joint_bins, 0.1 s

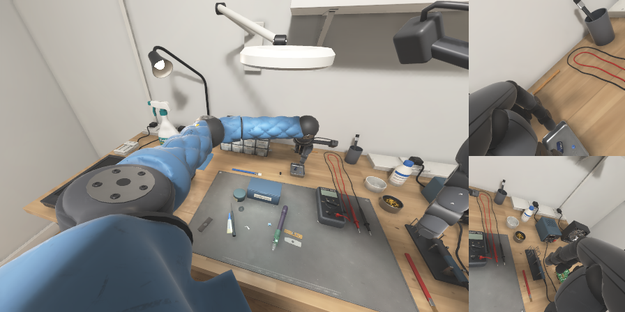R joints 137 4 -83 102 -90 97 -82, 426 73 352, 0 0 -100, 100 0 0, 96, tips 17 -13 122, 29 106 124, 6 107 125, -18 107 121. L joints 85 56 -76 82 46 -73 69, 672 450 81, 2 1 -100, -80 -60 -2, 13, tips 17 -26 124, 25 -68 125, 6 -44 75, -13 -40 66. Torso joints 243. Camera 147 79 508, 39 72 -58, 88 -48 0

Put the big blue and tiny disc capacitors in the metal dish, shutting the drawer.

128 128 128 128 128 128 128 255 128 128 128 128 128 128 128 128 128 128 128 128 130 132 130 139 129 119 131 35 128 128 128 128 128 128 128 128 128 128 128 128 128
